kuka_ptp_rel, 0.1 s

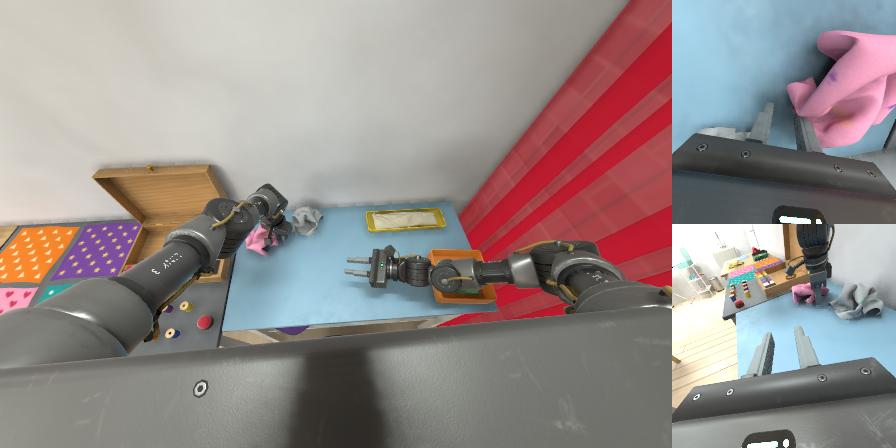R joints 39 42 -104 97 16 13 41, 396 -74 156, 27 92 -28, 96 -29 0, 29. L joints 61 -4 -132 19 -45 16 -72, 607 186 22, 8 5 -100, 43 90 8, 30. Torso joints 916. Base. Head -5 57. Camera 120 -6 839, 54 -5 -84, -9 -100 0

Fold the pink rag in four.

R: PTP_REL {A1 0.08, A2 0.10, A3 0.00, A4 0.22, A5 -0.05, A6 -0.10, A7 0.02}
L: PTP_REL {A1 0.06, A2 -0.06, A3 -1.16, A4 -0.43, A5 0.44, A6 1.09, A7 0.54}
SET_torso({t1 -1.1})
